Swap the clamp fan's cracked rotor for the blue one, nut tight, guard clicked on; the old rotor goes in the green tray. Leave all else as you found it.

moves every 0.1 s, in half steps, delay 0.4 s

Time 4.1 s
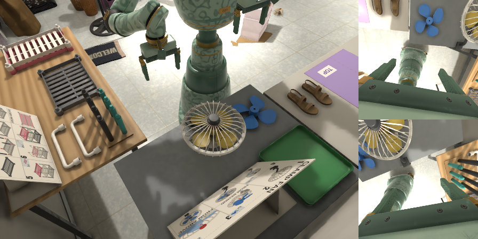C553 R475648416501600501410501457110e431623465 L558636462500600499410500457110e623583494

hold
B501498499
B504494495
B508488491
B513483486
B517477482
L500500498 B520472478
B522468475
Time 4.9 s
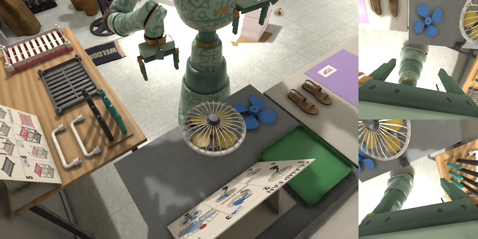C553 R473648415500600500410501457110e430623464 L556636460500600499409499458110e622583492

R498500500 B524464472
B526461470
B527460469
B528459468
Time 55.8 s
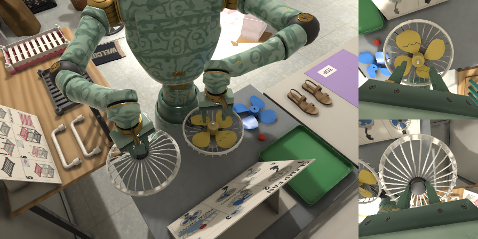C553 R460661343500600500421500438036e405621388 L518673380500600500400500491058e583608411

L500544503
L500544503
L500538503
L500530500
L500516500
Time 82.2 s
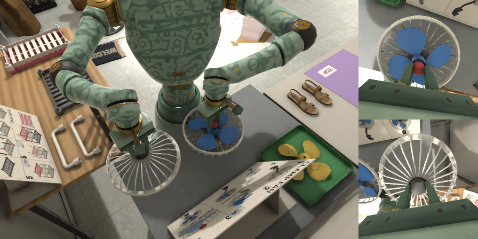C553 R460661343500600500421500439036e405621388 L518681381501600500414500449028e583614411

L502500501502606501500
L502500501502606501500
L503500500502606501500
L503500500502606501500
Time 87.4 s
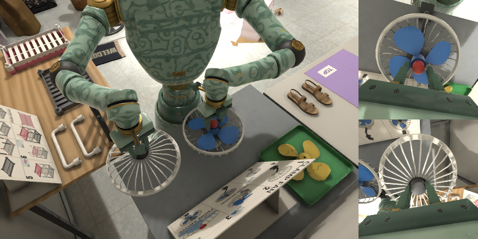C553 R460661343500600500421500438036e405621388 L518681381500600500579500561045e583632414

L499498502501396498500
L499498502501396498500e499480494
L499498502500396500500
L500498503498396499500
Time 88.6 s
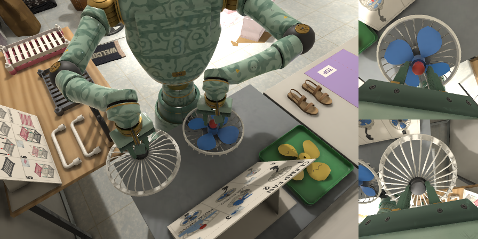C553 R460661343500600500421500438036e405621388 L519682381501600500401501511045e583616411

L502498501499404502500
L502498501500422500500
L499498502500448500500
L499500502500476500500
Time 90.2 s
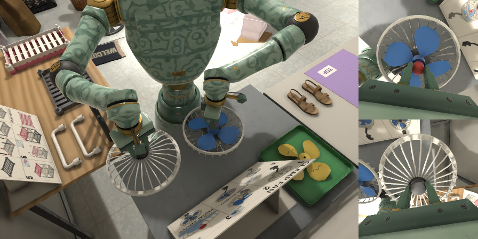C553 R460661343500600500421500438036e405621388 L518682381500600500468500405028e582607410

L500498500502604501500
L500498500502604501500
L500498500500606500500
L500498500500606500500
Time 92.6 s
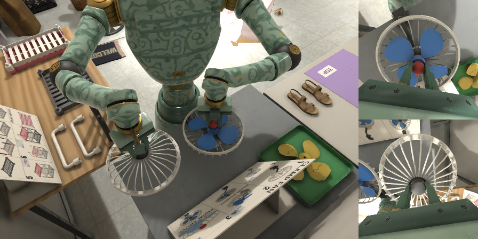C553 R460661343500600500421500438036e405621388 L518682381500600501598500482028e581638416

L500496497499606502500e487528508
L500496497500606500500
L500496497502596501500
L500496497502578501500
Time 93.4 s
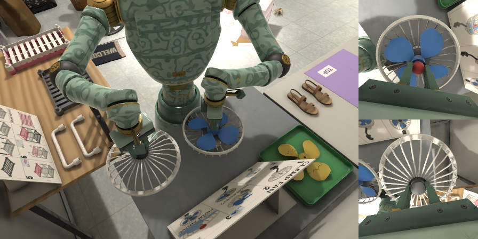C553 R460661343500600500421500438036e405621388 L518682381501600500484500401028e576649419

hold
L500500500500500500500
hold
hold
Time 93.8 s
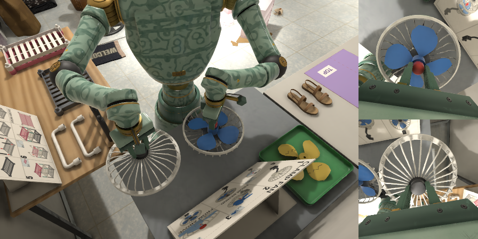C553 R460661343500600500421500438036e405621388 L518682381500600500460500408028e575651420

hold
L500500500500500500500
hold
hold
hold
L500500500500498500517
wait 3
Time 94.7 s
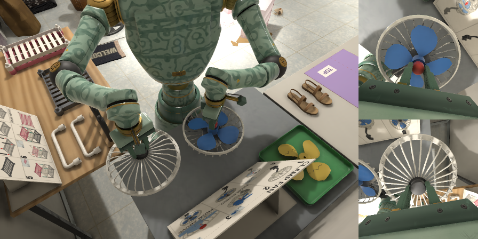C553 R460661343500600500421500438036e405621388 L518682381500600500459500409028e575651420

L498498503500494500500
L499496502500470500500
L500496500500442500500
L501498498500418500500
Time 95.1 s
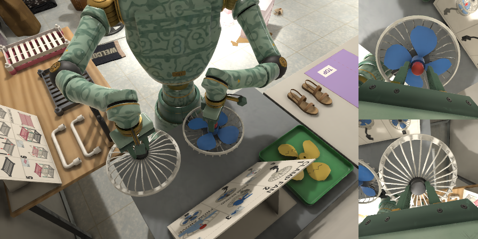C553 R460661343500600500421500438036e405621388 L519682381500600500460500408045e575651420

L500498500500404500500e512478494
L499498502498396499500
L499498502498396499500
L502498501497396500500
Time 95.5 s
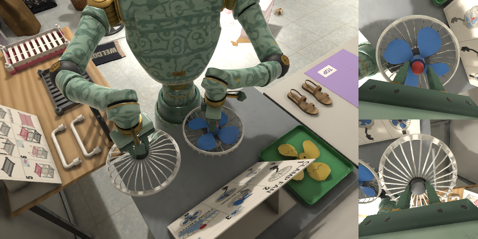C553 R460661343500600500421500438036e405621388 L518682381500600500489500401045e576649419

L502498501499396502500e512480494
L499500502500396500500
L499500502500396500500
L502498501498396499500
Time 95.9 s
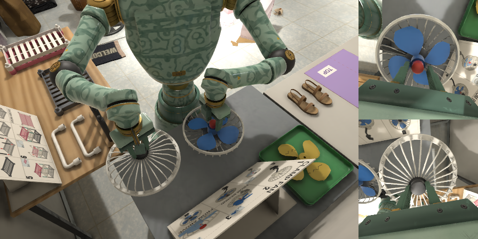C553 R460661343500600500421500439036e405621388 L518682381501600500562499421045e579643417

L502498501500396500500e506478495
L499498502500396500500
L499498502500396500500
L499498502498396499500
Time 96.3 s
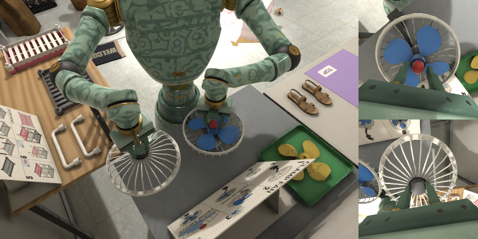C553 R460661343500600500421500438036e405621388 L518682381500600500599500489045e581638416

L499498502498394499500e504480495
L500498500500396500500
L502500501500396500500
L502500501500396500500
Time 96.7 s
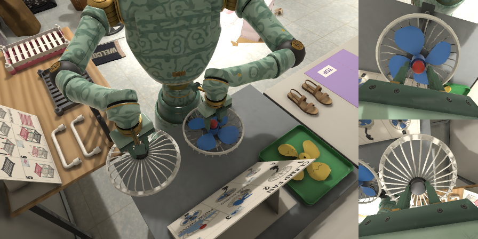C553 R460661343500600500421500439036e405621388 L518681381500600500578500563045e583632414

L499498502500396500500
L499498502498396499500
L499498502498396499500e500484497
L502498501500396500500
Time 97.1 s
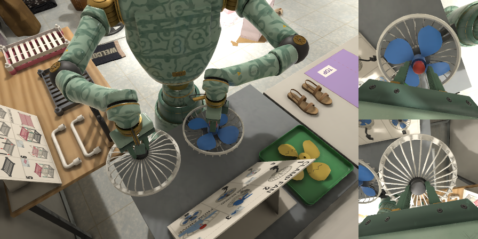C553 R460661343500600500421500438036e405621388 L519682381501600500510500599045e583627413

L502500501500396500500
L500498500500396500500
L499498502500396500500
L499498502498396499500
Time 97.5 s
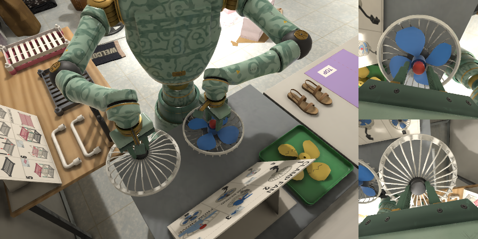C553 R460661343500600500421500439036e405621388 L518682381501600500437501577045e584622412

L500498503498396499500
L500498503500396500500
L499498502499396502500
L500498500500394500500
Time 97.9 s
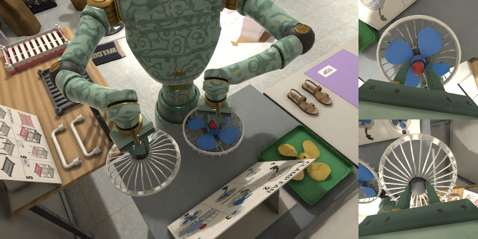C553 R460661343500600500421500438036e405621388 L518682381501600500400501509045e584617411

L500498500500400500500e497484498
L500500500498416499500
L499500502498436499500
L499498502500464500500
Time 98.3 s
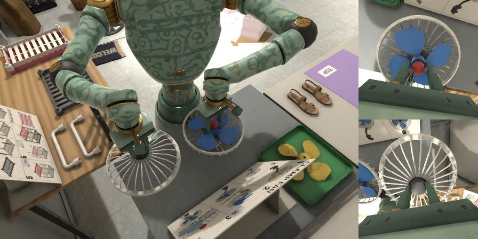C553 R460661343500600500421500438036e405621388 L518681381500600500423500436045e583611411

hold
hold
L502498501500502500460
L500498500500502500460
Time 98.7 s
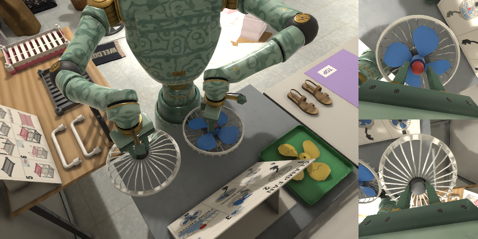C553 R460661343500600500421500438036e405621388 L518682381501600500470500405045e582608410

L499498502500500500464
hold
L498500499499506502500
L498500499499530502500
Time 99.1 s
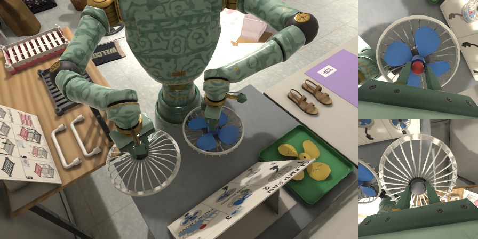C553 R460661343500600500421500438036e405621388 L519681381501600500472500404029e582607410

L498498499500560500500
L500498500500586500500
L500498500499602502500
L500498500499610502500
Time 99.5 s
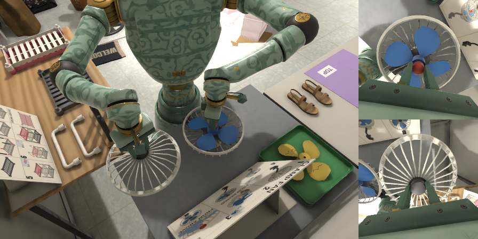C553 R460661343500600500421500438036e405621388 L519681381500600500467500405029e582607410

L500498500500610500500
L500498500502610501500
L500498500502610501500e504532505
L502498501502610501500
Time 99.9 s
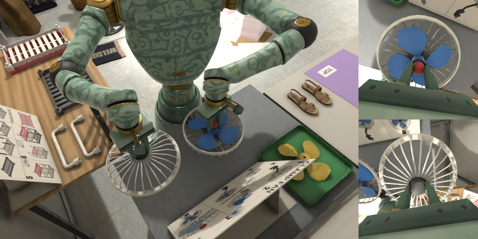C553 R459661343500600500421500439036e405621388 L518682381501600500416500446029e583611411

L502498501502610501500
L502498501500610500500
L503498500500610503500
L503498500502612501500
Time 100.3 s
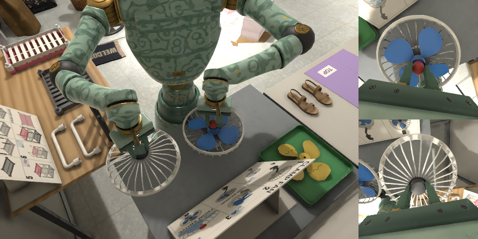C553 R459661343500600500421500439036e405621388 L518682381501600500403501526029e583617411

L503498500500610500500
L503498500500610500500
L504498498500610500500e498530506
L504498498500610500500
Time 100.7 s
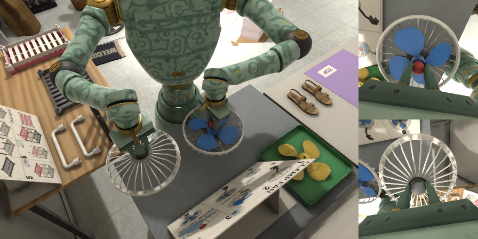C553 R459661343500600500421500439036e405621388 L518682381500600500454500589029e584622412

L504498498500610500500
L504498498500610500500
L502498497501610498500
L502498497501610498500e493526507
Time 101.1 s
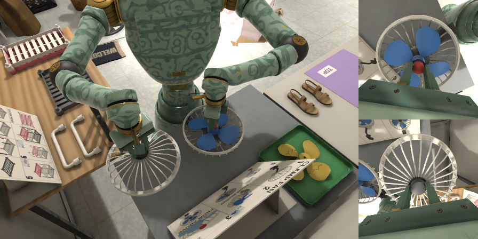C553 R460661343500600500421500438036e405621388 L518682381500600500535500594029e583628413

L502498497500610500500
L502498497500610500500
L501498496500610500500
L501498496500610500500e490528507
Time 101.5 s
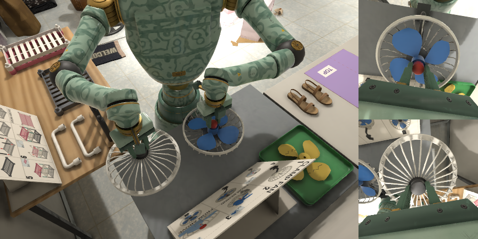C553 R460661343500600500421500438036e405621388 L518682381500600500593500537029e583633415

L501498496499610502500
L501498496499610502500
L500498497499610502500e487530508
L500498497502610501500
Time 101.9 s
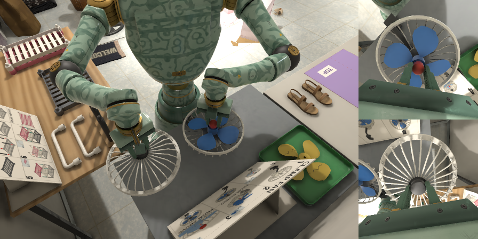C553 R460661343500600500421500438036e405621388 L518682381501600501590500456029e581638416

L500498497502606501500
L500498497500584503500e484524508
L500498497500562500500
L498498499500546500500
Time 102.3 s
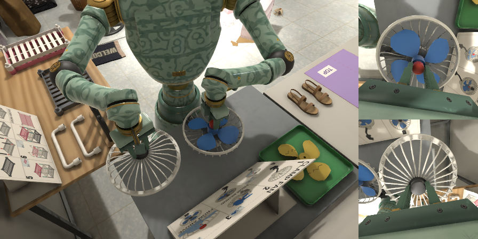C553 R460661343500600500421500438036e405621388 L519682381501600500528500404029e579644418

L498498499500534500500
L498498499500520500500e490510503
hold
hold
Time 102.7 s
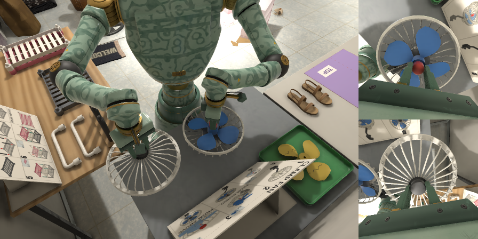C553 R460661343500600500421500438036e405621388 L519682381501600500472500404029e576649420

L500500500500500500500
hold
hold
hold
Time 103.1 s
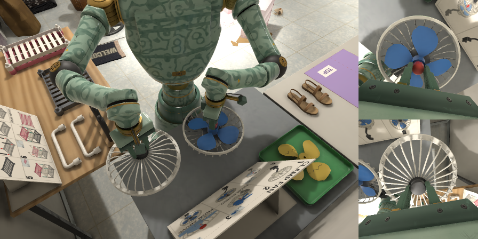C553 R460661343500600500421500439036e405621388 L519682381500600500462500407028e575651420

hold
L500500500500500500521
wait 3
L498488503500502500500
L497470500500504500500
R508498506 L504448501499500502500
